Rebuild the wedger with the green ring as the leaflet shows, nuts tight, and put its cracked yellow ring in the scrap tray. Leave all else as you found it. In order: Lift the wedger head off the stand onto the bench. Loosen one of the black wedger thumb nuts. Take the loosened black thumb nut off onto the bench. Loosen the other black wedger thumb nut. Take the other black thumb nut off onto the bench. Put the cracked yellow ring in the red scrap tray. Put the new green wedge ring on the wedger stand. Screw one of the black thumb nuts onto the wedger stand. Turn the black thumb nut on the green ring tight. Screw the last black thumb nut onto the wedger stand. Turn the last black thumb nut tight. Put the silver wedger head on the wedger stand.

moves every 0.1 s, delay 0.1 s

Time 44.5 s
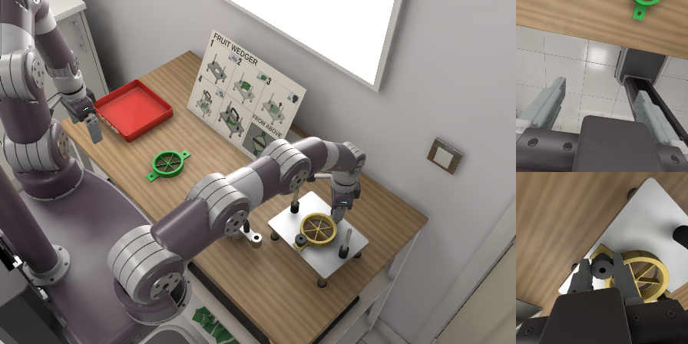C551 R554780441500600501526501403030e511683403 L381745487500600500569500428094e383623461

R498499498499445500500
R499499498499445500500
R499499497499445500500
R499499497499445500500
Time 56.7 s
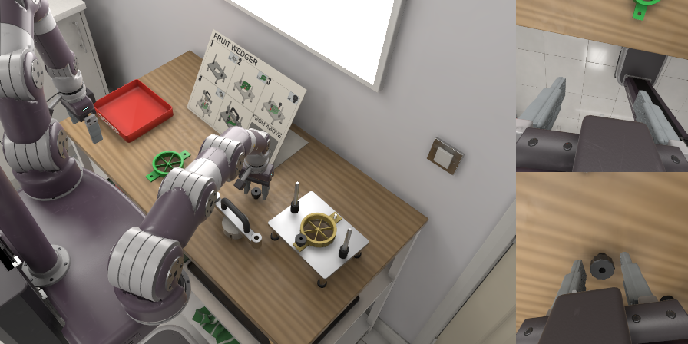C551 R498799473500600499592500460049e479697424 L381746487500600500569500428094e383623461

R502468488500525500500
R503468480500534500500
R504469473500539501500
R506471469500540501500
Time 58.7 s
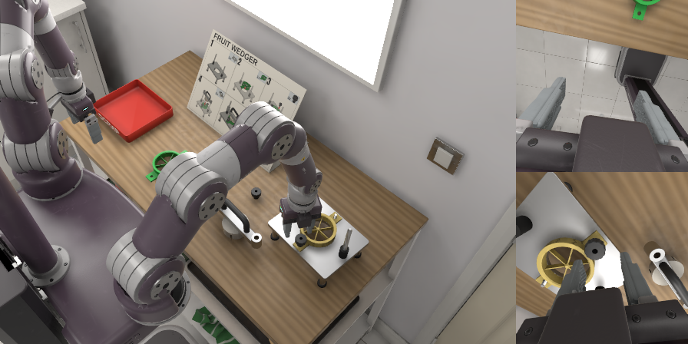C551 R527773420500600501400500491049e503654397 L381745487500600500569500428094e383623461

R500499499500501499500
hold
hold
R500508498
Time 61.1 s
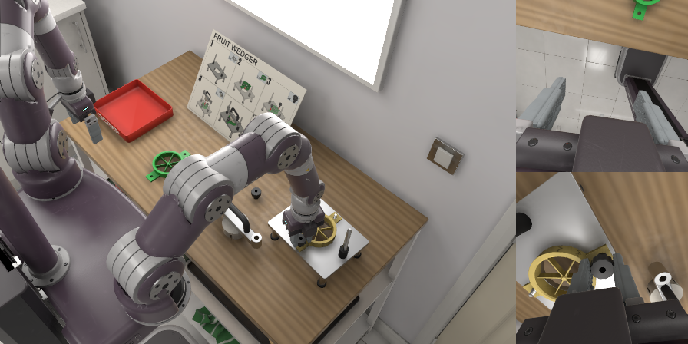C551 R528781419500600500421500439030e504661399 L381745487500600500569500428094e383623461

R499499499500445500500
R499499499500445500500
R499499499500446500500
R499499499499445500500e503499503 Le500500499
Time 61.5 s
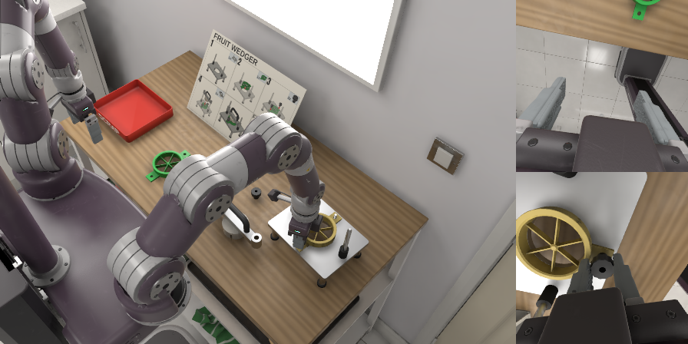C551 R528780419500600500479500402030e504660398 L381745487500600500569500428094e383623461

R499499499499446500500
R499499499499446500500
R499499498499445500500
R499499498499445500500
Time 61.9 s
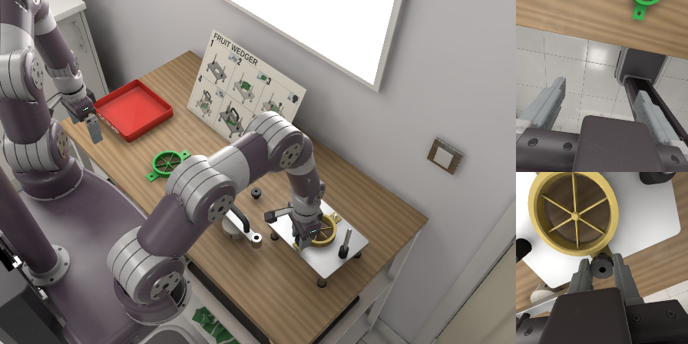C551 R528780419500600501563501422030e505660399 L381745487500600500569500428094e383623461

R499499498499445499500
R499499498499445499500
R499499498499445499500
R499499498499445499500
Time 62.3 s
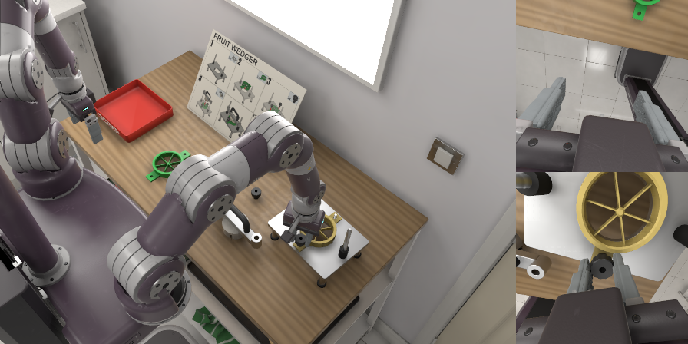C551 R528780420499600500598501481030e505660399 L381745487500600500569500428094e383623461

R499499498500445499500
R500499498500446499500
R500499498500445499500
R500499498500445499500
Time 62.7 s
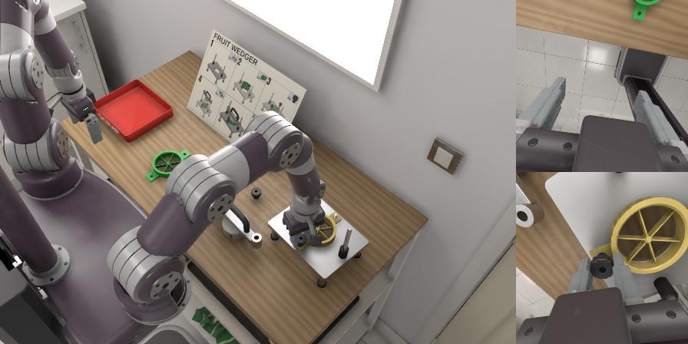C551 R527780419499600500576500565030e505660399 L381746487500600500569500428094e383623461

R500499498500445499500
R500499498500445499500
R500499498500445499500
R500499498500445499500
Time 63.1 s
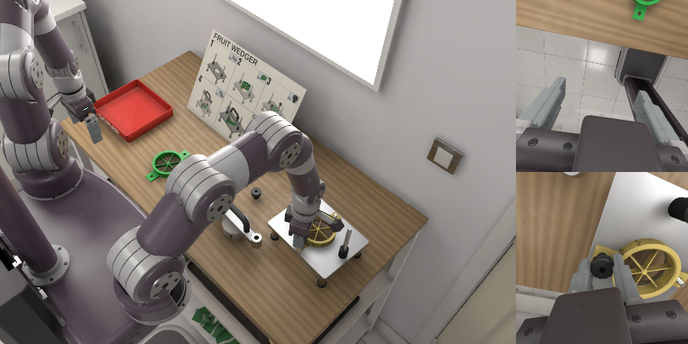C551 R527780419500600500517500599030e505660399 L381746487500600500569500428094e383623461

R500499499500445500500
R500499499500449500514
R500499499500467500500
hold
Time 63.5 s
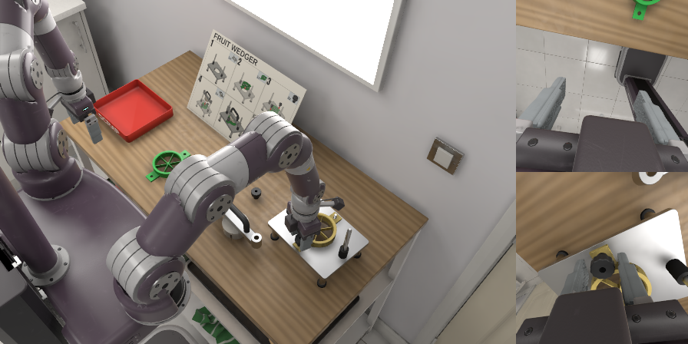C551 R527780419500600500452500587044e505660399 L381745487500600500569500428094e383623461

hold
hold
hold
R499499498500522500500
R499499498500544500500
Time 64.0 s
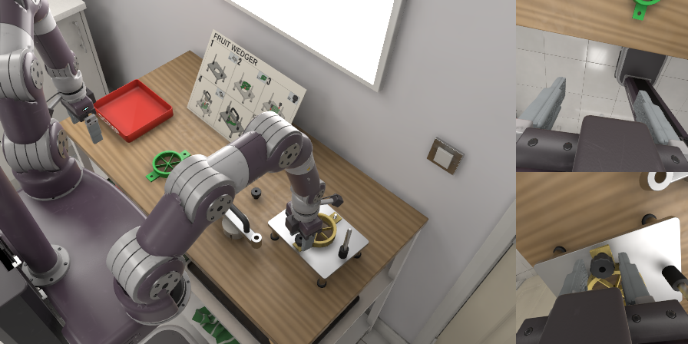C551 R527780419500600500453500588044e505660399 L381745487500600500569500428094e383623461

R500500499500554500500
R500500499500555500500
R500499499500555500500
R500499499500555499500
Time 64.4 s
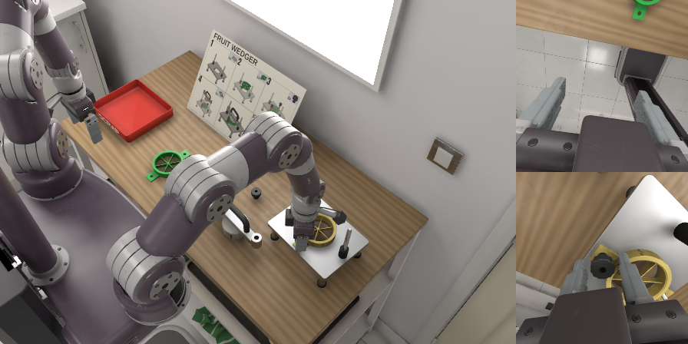C551 R527780419499600500537500593044e505660399 L381745487500600500569500428094e383623461

R500499499500555499500
R499499499501554500500
R499499499501554500500
R500499499500555500500
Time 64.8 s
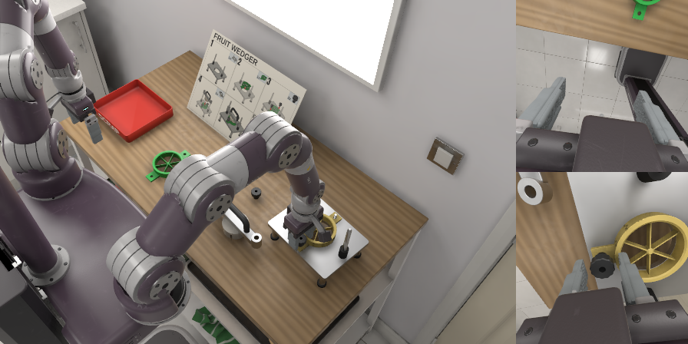C551 R527780419500600500593500538044e505660399 L381745487500600500569500428094e383623461

R500499499500555500500
R500500499500555500500
R499500499501555500500
R499499499501554500500
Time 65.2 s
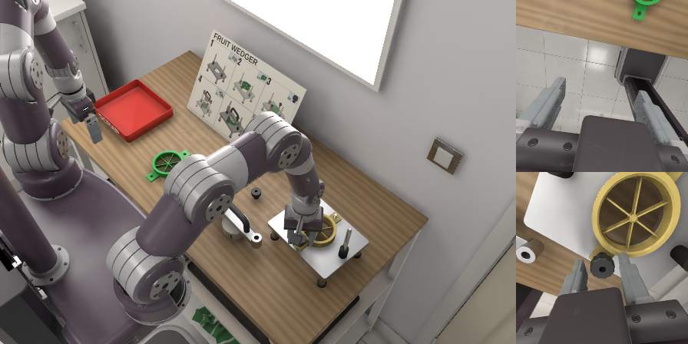C551 R527780419500600500592500460044e505660399 L381745487500600500569500428094e383623461

R500499499501554500500
R500499499500555500500
R500499499500555500500
R500499499501555500500
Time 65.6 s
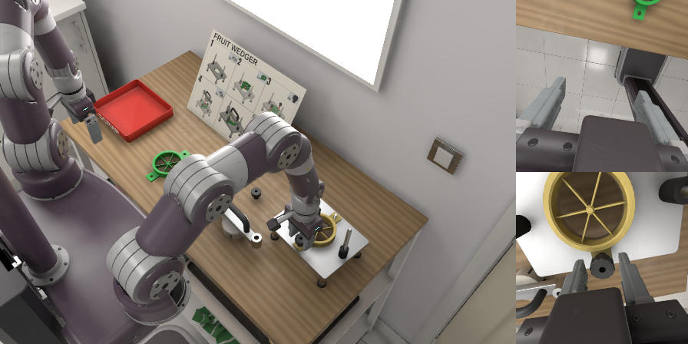C551 R527780419500600500536499407044e504660399 L381745487500600500569500428094e383623461

R500499499501555500500
R499499498501554500500
R499499498500554500500
R499499499500555500500
